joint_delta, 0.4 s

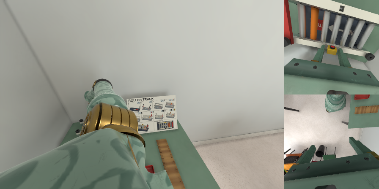R joints 143 33 -102 91 -96 132 -169, 379 -161 1416, 0 0 -100, 0 100 0, 110. L joints -30 86 -94 44 32 63 127, -109 764 914, 0 0 -100, -100 4 0, 42. Torso joints 441. Base. Head 72 32. Camera 63 86 1501, 27 81 -53, 95 -31 0

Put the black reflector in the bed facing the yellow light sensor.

R500500500500500500499500 L486531496544525504473500 B500500500 E500500
